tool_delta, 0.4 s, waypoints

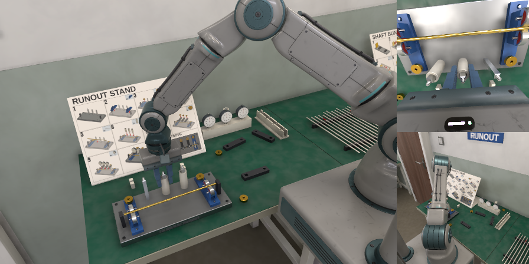R -138 596 654, -1 100 1, -92 -1 -38, 24. Base. Camera 668, -3 55 84, 100 6 0

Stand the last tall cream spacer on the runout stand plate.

R500500496500500500510
